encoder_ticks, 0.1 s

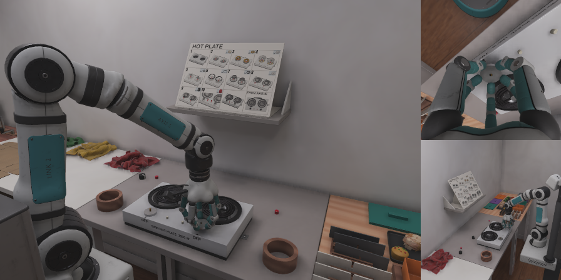R joints 26 -2 129 -1 51 -25, 407 -184 89, 1 -1 -100, 100 -1 1, 38, tips 0 -27 147, 26 -9 146, 16 22 146, -15 22 146, -25 -9 146. Torso joints 594. Base. Camera -232 -540 609, 84 43 -33, 45 -89 -1
2344,2023,3518,2034,2631,1765,38,0,-27,147,26,-9,146,16,22,146,-15,22,146,-25,-9,146,594,0,0,2048

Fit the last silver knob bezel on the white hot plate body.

2345,2027,3522,2034,2623,1764,23,0,-23,145,21,-7,144,12,16,144,-11,17,145,-19,-7,143,594,0,0,2048
